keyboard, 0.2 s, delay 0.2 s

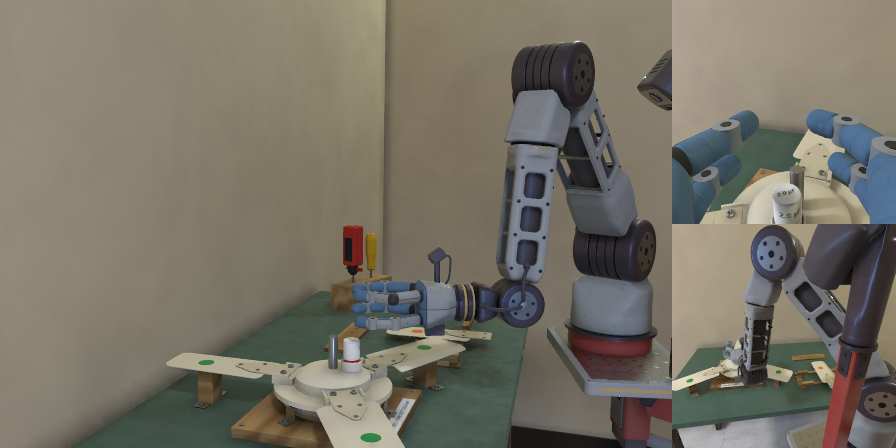R 43 268 1058, -100 1 -4, -4 2 100, 34, tips 19 -26 147, 18 25 147, -18 42 147, -18 -42 147. Base. Camera 1264, 0 13 99, 100 0 0

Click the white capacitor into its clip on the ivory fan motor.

> d4 r8 z35 thumb 1 -5 0 index 0 5 0 middle 0 4 0 ring 0 -3 0
